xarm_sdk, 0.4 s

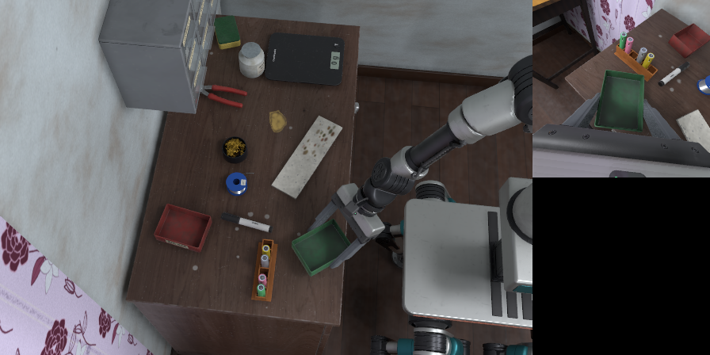R 521 116 53, 45 33 -83, 59 -80 0, 90. Camera 578 608 1425, 7 -43 -90, -99 -12 -2
arm.set_servo_cartesian([521.3, 116.4, 53.1, 179.7, -33.9, 36.6])
arm.set_gripper_position(596)

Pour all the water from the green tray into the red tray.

arm.set_servo_cartesian([521.5, 116.3, 78.3, 179.7, -33.9, 36.5])
arm.set_gripper_position(557)
